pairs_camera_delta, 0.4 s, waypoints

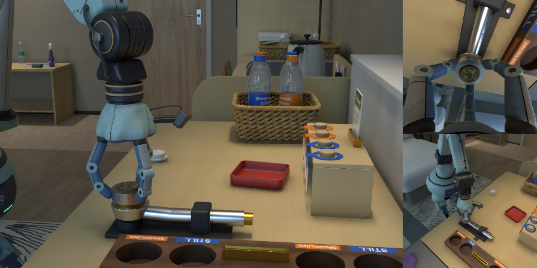R -119 91 855, 2 97 25, -38 24 -89, 51, tips 0 -34 146, 28 17 145, -29 17 146. Base. Camera 1179, -1 -97 -25

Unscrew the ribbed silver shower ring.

position x=-1 y=-1 z=-1 rotation rx=-1.1 ry=-53.3 rz=-13.7 grip=-15 thumb thumb_x=+0 thumb_y=+39 thumb_z=-21 index index_x=-44 index_y=-27 index_z=-33 middle middle_x=+44 middle_y=-26 middle_z=-33 | base forward=+0 left=+0 turn_left=+0.0
